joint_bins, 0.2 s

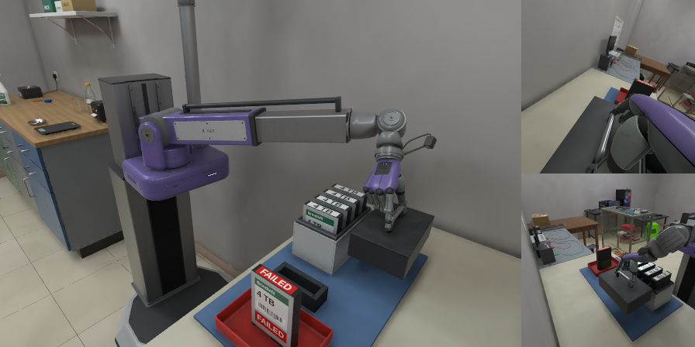R joints -26 98 235 -41 -91 112, 790 210 1029, 36 5 -93, 13 -99 0, 53, tips 14 -3 123, 16 99 120, 7 32 70, -8 29 64, -17 31 57. Torso joints 617. Camera 1049 -438 1431, -68 60 -42, 66 75 1

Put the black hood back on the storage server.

128 140 132 128 118 120 105 128 128 128 128 128 128 128 128 128 128 128 128 128 128 128 128
